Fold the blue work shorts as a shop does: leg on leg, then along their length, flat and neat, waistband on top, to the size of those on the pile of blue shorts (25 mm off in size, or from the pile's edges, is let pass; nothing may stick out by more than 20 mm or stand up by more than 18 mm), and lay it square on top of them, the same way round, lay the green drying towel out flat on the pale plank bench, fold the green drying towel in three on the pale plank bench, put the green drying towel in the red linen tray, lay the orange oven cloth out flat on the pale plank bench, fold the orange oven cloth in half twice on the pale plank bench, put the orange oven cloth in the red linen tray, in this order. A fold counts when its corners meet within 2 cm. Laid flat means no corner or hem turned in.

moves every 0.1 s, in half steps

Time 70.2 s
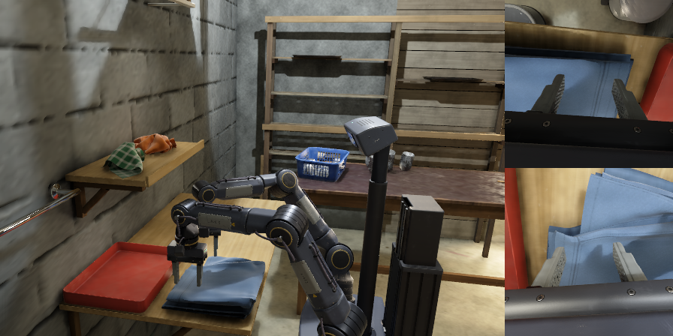C516 R461670563500600500600500506060e530614601 L454670518500600500401500517061e525606484

R541500493500496500503 L543500494
R543500494500496500500 L545500495
R541500493 L543500494500500500505
R541500493500496500500 L542500495
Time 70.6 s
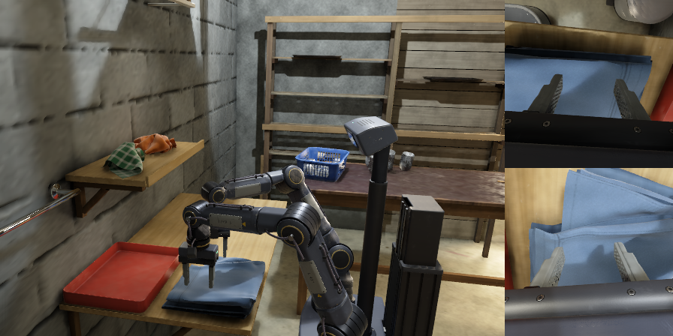C516 R469671562500600500600500508063e536610603 L462671516500600500401500517066e531602479

R539502495500496500505 L542500495
R539502495500496500500 L542502495
R537502496500496500500 L539502495500500500505
R536502494500496500500 L539502495
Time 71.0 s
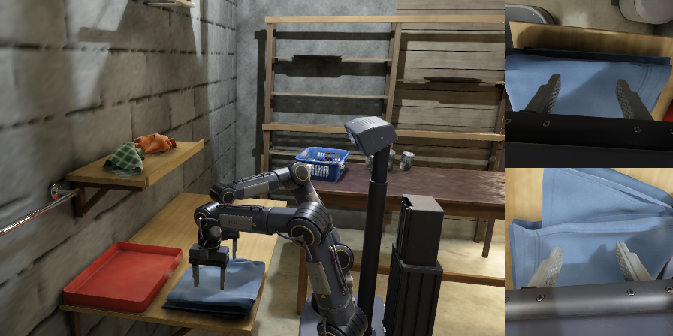C516 R477671561500600500599500511068e542608605 L470671515500600500401500517071e537600475

R535502495500496500504 L539502495
R536506497 L536506494
R537510499 L536510494
R535518503 L535518495
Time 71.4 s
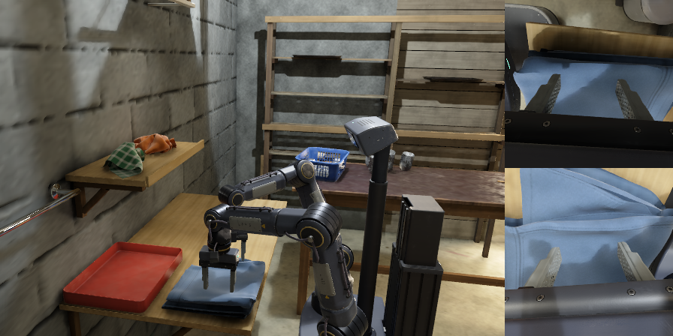C516 R484673560500600500599500513072e547606606 L478673514500600500401500517071e542599471

R532524508 L532526495
R524532514 L519532495
R518536519 L509536495
R513538523 L502536496
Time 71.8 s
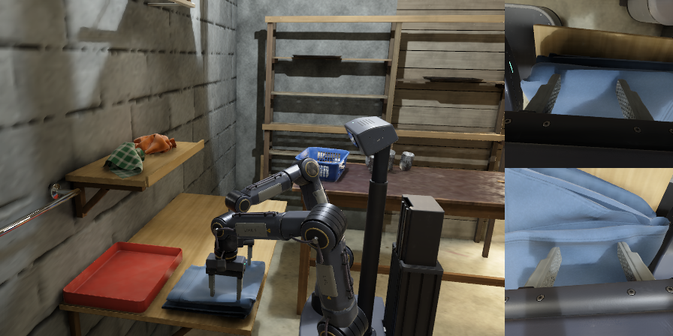C516 R489678562500600500599500513072e550605609 L482678513500600500401500517071e544599470

R510534523 L500532497
R508520517 L502520496
R505504506 L503506498
R504484505 L503486498
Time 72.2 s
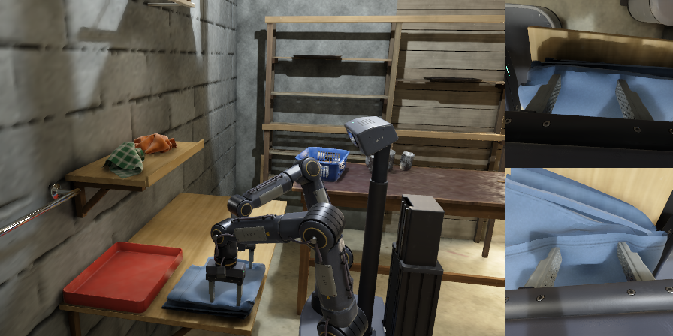C516 R490683565499600500599501513072e552605610 L482683513500600501401500517070e543599470

R502468503 L502470499
R502454503 L502458499
R502450503500502500500 L502454499
R504454505500506500500 L503454500
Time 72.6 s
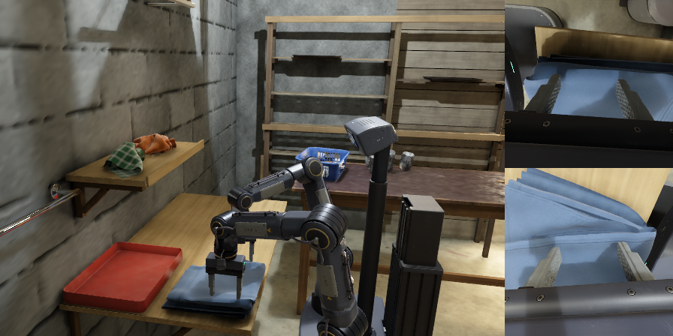C516 R490675566500600500599500512072e554604610 L482676513500600500401500516071e545599469

R505458506500510500500 L503458500
R506460511500514500500 L504460499
R507462512500514500500 L505462496
R510462515500514500500 L508462497
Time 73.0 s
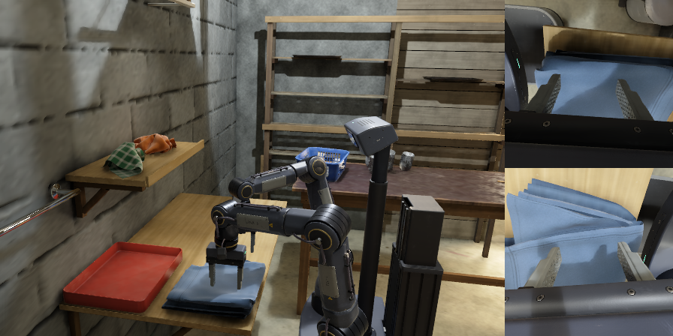C516 R491668568500600500600500505072e557603610 L482668512500600500401500517071e546599468

R511464517500514500500 L508462497
R511466520500512500500 L508466497
R511472517500510500500 L505470496
R508478514500508500500 L505478496
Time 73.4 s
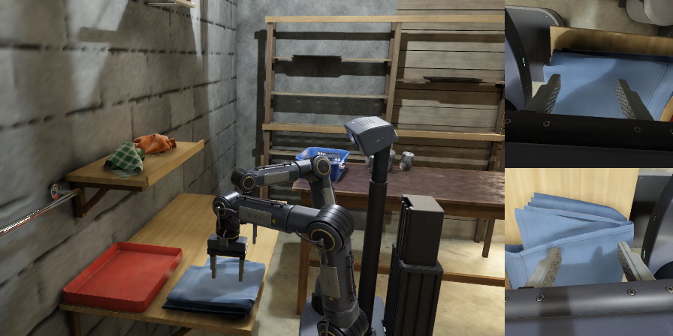C516 R493661572500600500600500495072e561602611 L483661512500600500401500517071e548599467

R507484509500506500500 L503484498
R504490505 L504492499
hold
hold
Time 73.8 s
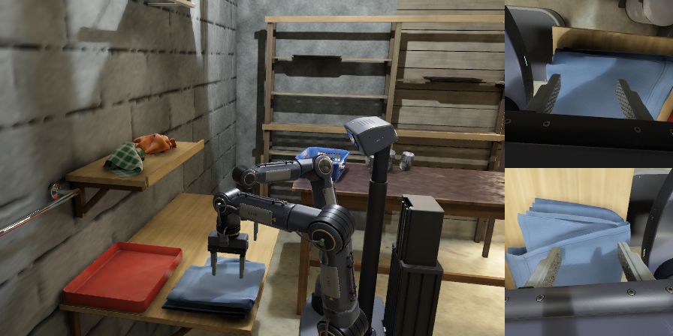C516 R494659573500600500600500493072e563602611 L484659511500600500401500517071e548599467

R503500500
hold
R503494500 L502494499e501494507
R502486499e495490504 L502486499e501486507
R502476499e495478504 L501476502e500476503
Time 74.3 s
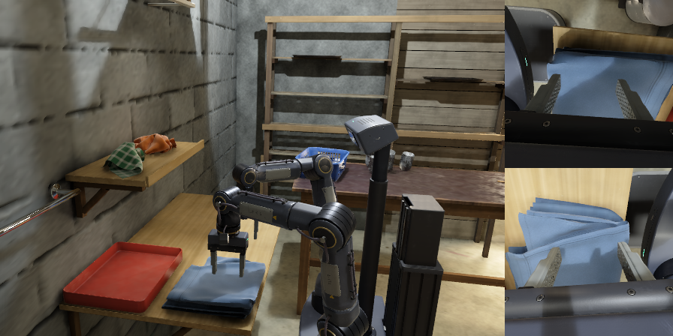C516 R494657573500600500600500493072e563601611 L484657511500600500401500517071e549598467

R501470502e496468501 L501468502e498468501
R501460502e499460498 L502460499e498460501
R502452499e499458498 L502452499e498458501
R502442499e499456498 L502442499e498456501
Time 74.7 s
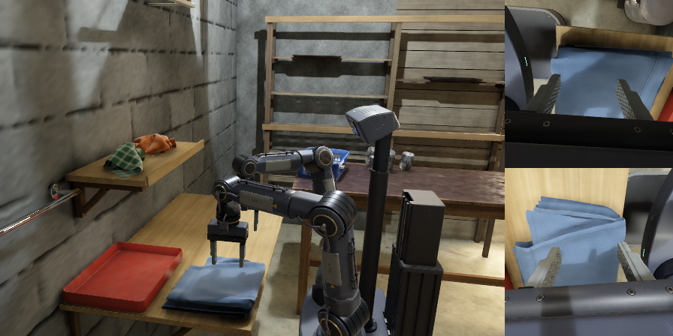C516 R494648573500600500600500493072e562593611 L484648511500600500401500517071e549590467

R503450500e497456500 L503448500e498456501
R503452500e497456500 L503452500e498456501
R503454500e497456500 L503456500e498456501
R502454499e499456498 L502456499e498456501
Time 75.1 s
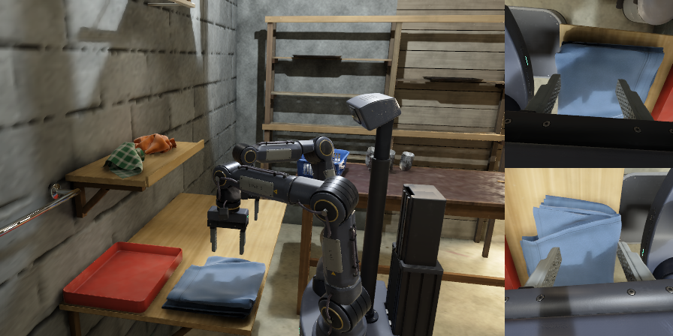C516 R494639573500600500600500493072e562584611 L484639511500600500401500517071e549581467

R502454499e499456498 L502454499e498456501
R502456499e497456500 L502456499e498456501
R501454502e497456500 L503454500e498456501
R501458502e497456500 L503458500e498456501
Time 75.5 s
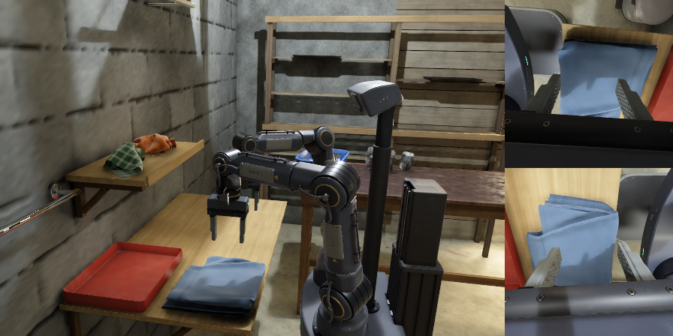C516 R494630573500600500600500493072e562575611 L484630511500600500401500517071e549572467

R502456499e499456498 L503456500e498456501
R502456499e499456498 L502456499e498456501
R503454500e497458500 L502454499e498456501
R503456500e498458501 L503456500e498456501
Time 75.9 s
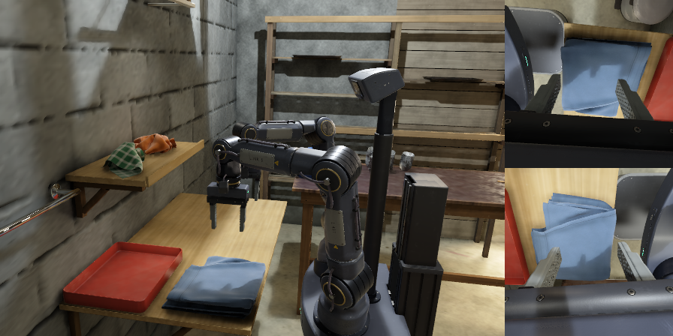C516 R494620573500600500600500493072e562566611 L484620511500600500401500517071e549563467

R503456500e497456500 L503456500e498456501
R502458499e499456498 L503458500e498456501
R502456499e499456498 L502456499e498456501
R503456500e499456498 L502456499e498456501
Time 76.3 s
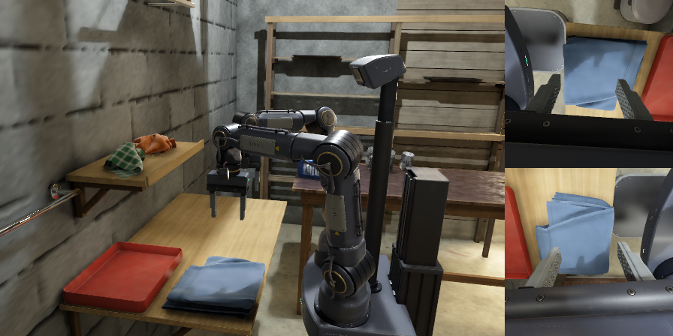C516 R494611573500600500600500493072e562557611 L484611511500600500401500517071e549554467

R503454500e497456500 L503454500e498456501
R503454500e497456500 L503454500e498456501
R503456500e497456500 L503456500e498456501
R503456500e497456500 L502456499e498456501
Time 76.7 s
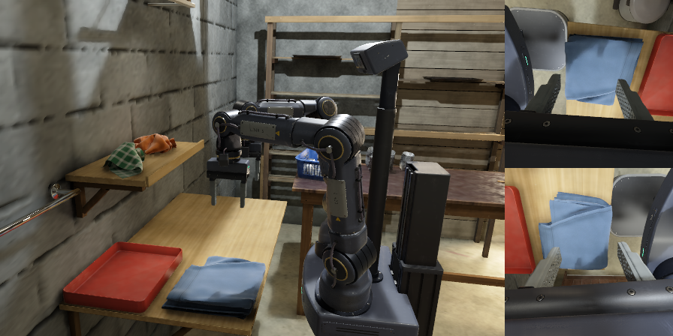C516 R494602573500600500600500493072e562548611 L484602511500600500401500517071e549545467

R502454499e497456500 L502454499e498456501
R502454499e497456500 L503454500e498456501
R502458499e499456498 L503458500e498456501
R503468500e499458498 L503468500e498458501
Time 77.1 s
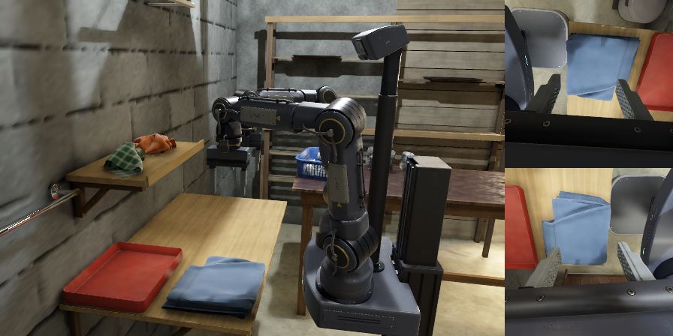C516 R494593573500600500600500493072e562539611 L484593511500600500401500517071e549536467

R503476500e498466501 L502476499e498466501
R503486500e498482501 L502486499e498482501
R503494500
hold
hold
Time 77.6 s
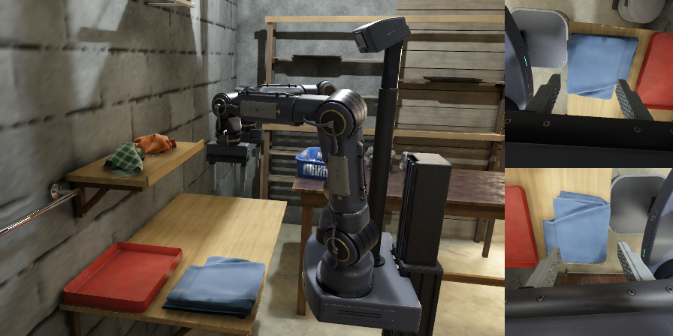C516 R494591573500600500600500493072e562535611 L483591511500600500401500517071e549531467

hold
R497492502500504500500 L497490502501494502500
R488486504498510501497 L489482506504488502497
R479478506494516502500 L479474509508482501500
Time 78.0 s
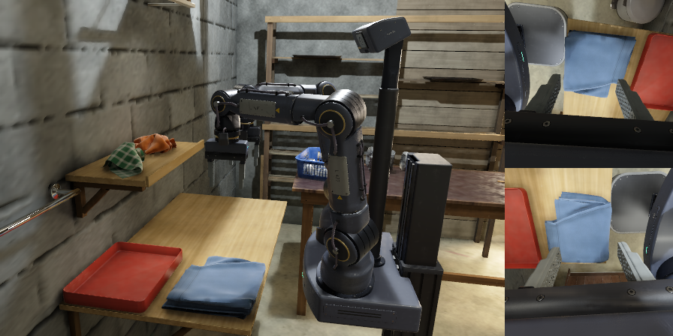C516 R492590574499600499599500488071e562535611 L482589512499600502401499511071e548531468

R472472510491522505500 L469468512511476501500
R464466513490526503500 L458460515512468503500
R460464514490528503496 L454458519512464503500
R456462515488530504500 L448458521515462503495
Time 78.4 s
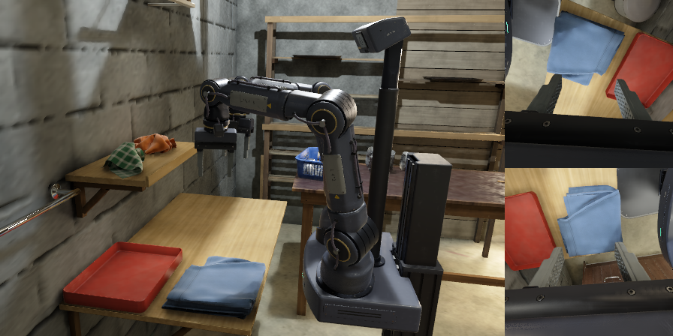C516 R484583576496600492595501470065e559535611 L473581516496599511401498488063e544531471

R454466516489532506500 L447462520515464503492
R454468513489530506500 L447468520515464503500
R453468512488530504496 L443472522515464503497
R453472512488530504500 L442478523514464504500
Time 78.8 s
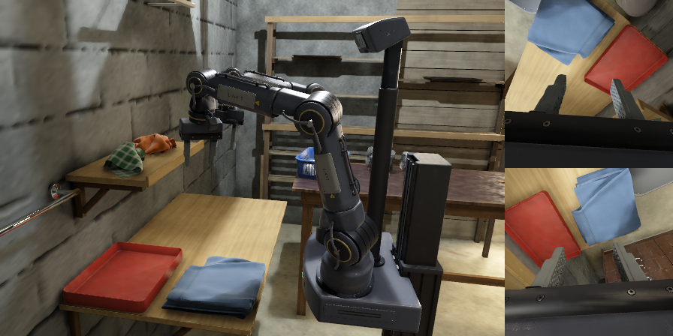C516 R474577579491598485587501450061e553537611 L461575520491598519407499463057e538533477

R450474511489532506500 L439482523515462506497
R449478510489532509500 L437488524516464508500
R447478511490532510496 L435492524515464509497
R446482512490532510500 L432496524513464513500
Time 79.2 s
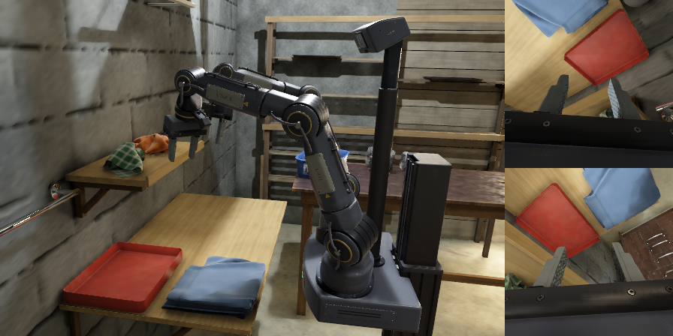C516 R463572582481596481573501432057e548539610 L447573525480595525420499440051e531535482

R445482511490532513500 L429498526512466516497
R445482511491532515500 L426498526512466518500
R446482512494532515496 L426500526512466518500
R445484511493532513500 L424502527514466517500
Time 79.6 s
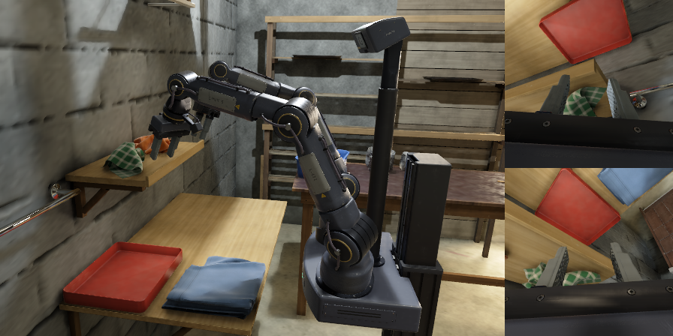C516 R451569584468593481555502417053e544540608 L432573530463589526437497423048e526537487

R443486512491534515500 L423504528514466517495
R442486513491534515500 L419506526512466518500
R442488513491532515497 L420508528512466518500
R446490510493530513500 L424510527511470517500
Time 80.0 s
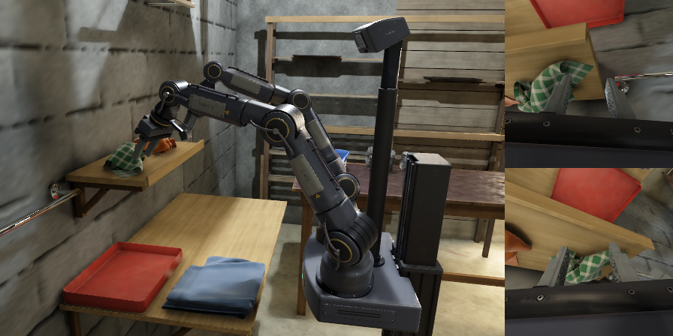C516 R439567587456588484534501406050e539542606 L415575536447582523458498409043e519542495

R453492509494526512500 L435512524511474514497
R467494506496520508500 L450510517509480511500
R475494504498514507500 L466506512506484508500
L484502505
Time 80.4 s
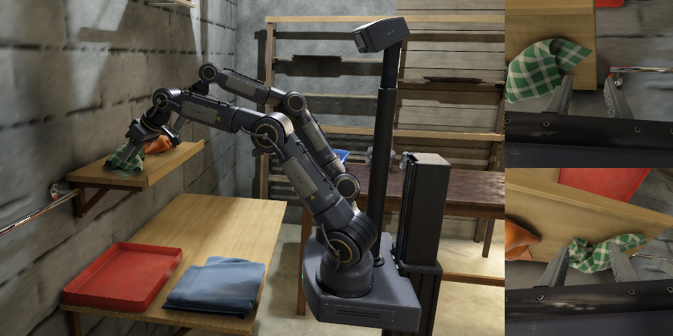C516 R432566588449585488522500402050e535544604 L405577540440577519470501405040e513548501

R497498500500502503500
hold
L503498500
hold
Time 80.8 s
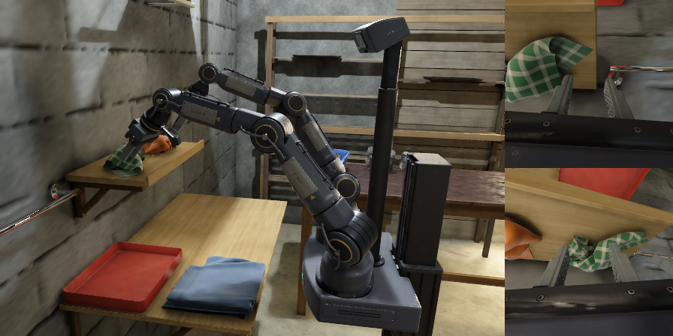C516 R431566588448585488522500402050e535544604 L405577540439577519470500405040e513548502

hold
R504500499
hold
L504498499
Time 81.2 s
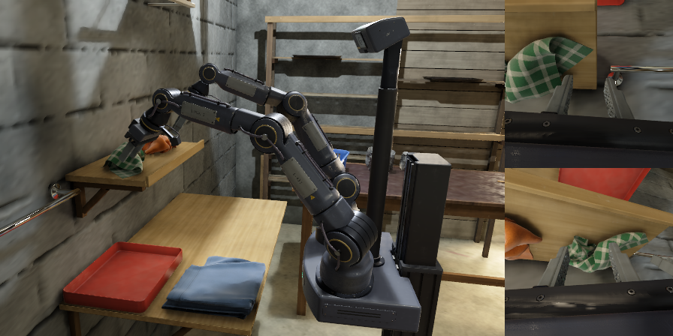C516 R432566588448585488522500402050e535544604 L405577540439577519470500405040e513548502

L506498498
hold
hold
hold
L498502501
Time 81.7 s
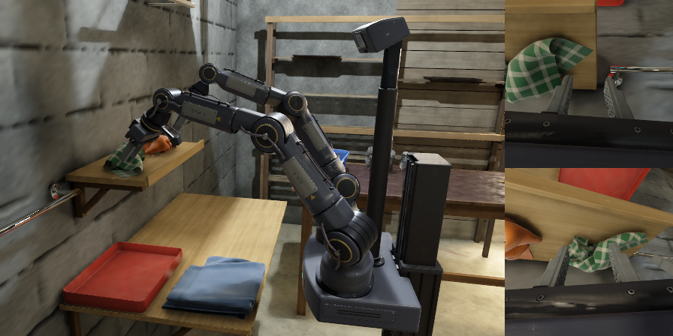C516 R432566588448585488522500402050e535544604 L405577540439577519470500405040e513548502

L494510505500498500496
L488520507500496500500
L486526508498496501493
L486526508498496501500
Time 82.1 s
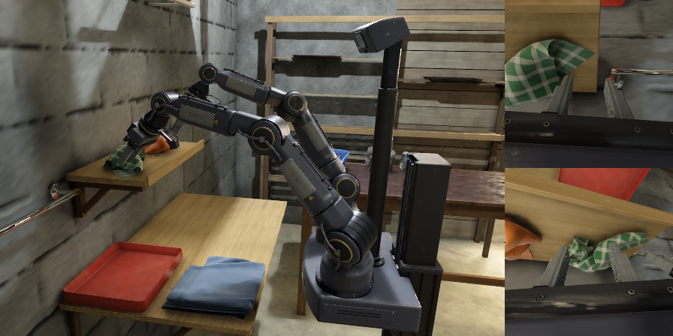C516 R432566588448585488522500402050e535544604 L402581541439577518472500404040e511550504

L489526509501496502500
L491528505501496502497
L492532503500496500500
L495532504
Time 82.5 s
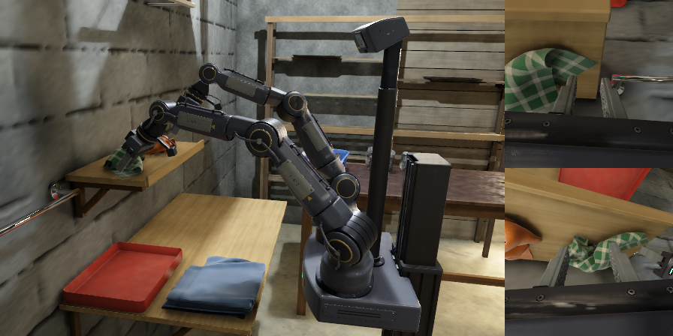C516 R432566588448585488522500402050e535544604 L400587543438577516475500403030e509552506

L497530505
L500524503
L501518502
L502510499
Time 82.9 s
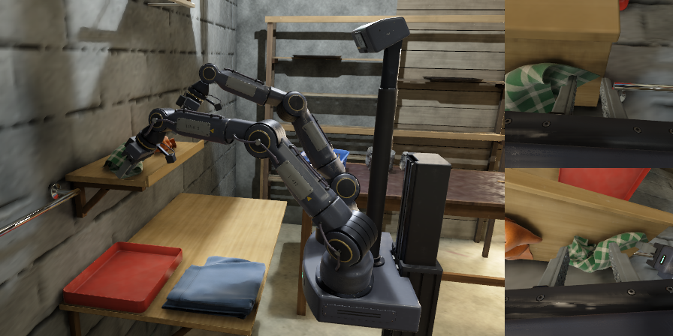C516 R432566588448585488522500402050e535544604 L399592544438577516475500403030e509553506

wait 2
L503508500499500498495
L503508500499500498490
R502498499
L502508503499500498485
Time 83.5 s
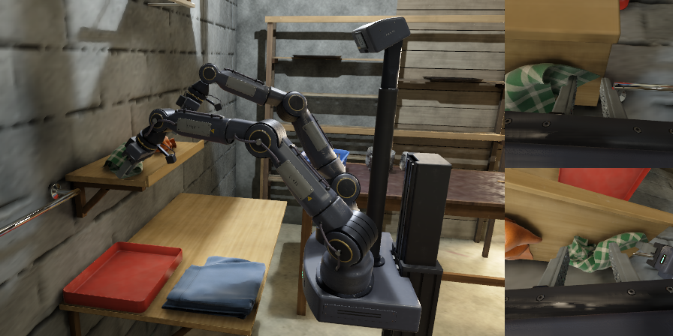C516 R432566588448585488522500402050e535544604 L399592544437576516475500403029e509553506

hold
L503508500499500498495
hold
L503506500499500498497
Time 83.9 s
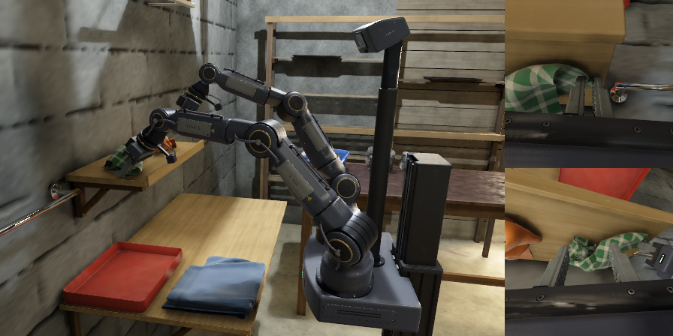C516 R432566588448585488522500402050e535544604 L399592545437576516475500403009e509553507

hold
L503506500499500498495
L504506502
hold
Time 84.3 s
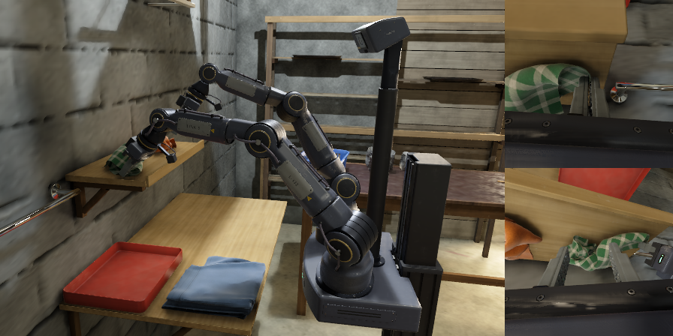C516 R432566588448585488522500402050e535544604 L399592545437576516475500403002e509553507

hold
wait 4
R511498504 L504494502501500502500
R520498509498498501500 L507480505502500503500
R532498515498498504500 L512458506502500509500
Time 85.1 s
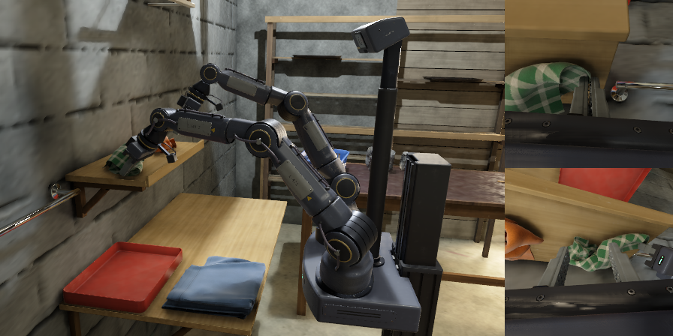C516 R432566589448585488522500402050e537543605 L399591545437576516475500403002e510553507

R543498519499496506500 L517442505503500513500
R553496522499496506500 L522430505504500515500
R556498525498494507500 L523422507505500516500
R554500523498494507500 L527422504505498516500
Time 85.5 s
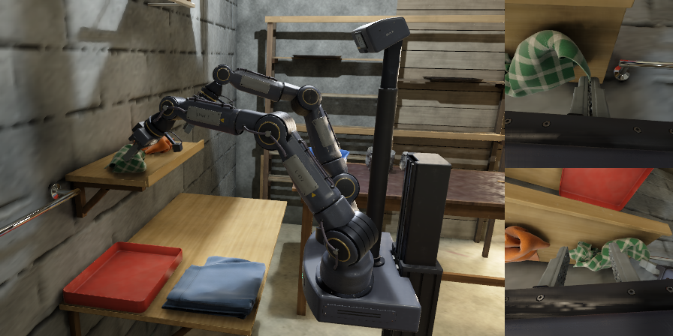C516 R441566593446583486524500403050e550538611 L402579547431570518475500403002e516547506

R553500522498494507500 L529424505504498515500e540472502
R550500521496492508500 L534424504503498513500e540474502
R547502521496490511500 L537426504502498512500e537478499
R546504522496490511500 L542426502502498512500e539478495
